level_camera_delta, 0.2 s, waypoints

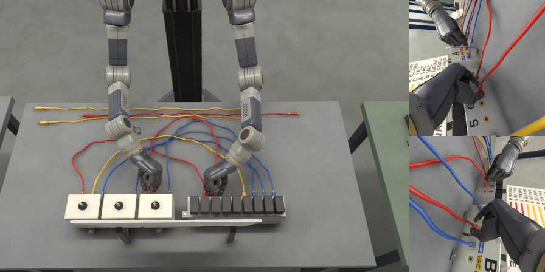R -186 1146 411, -11 72 -68, 98 -4 -20, 7, tips 15 31 124, 15 62 125, 7 44 74, -10 41 65, -21 39 59. L 38 1148 388, -2 70 -71, 100 4 1, 6, tips 17 -32 125, 16 -61 126, 7 -45 63, -10 -42 56, -22 -41 51. Base. Camera 1202, 0 88 47, 100 0 0

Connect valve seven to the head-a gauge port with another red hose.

R500501500499499500501t500499500i500500500m500500500r500500500l500500499 L500501500500500500501t500500500i500499500m500501503r500500502l501501500 B499500500
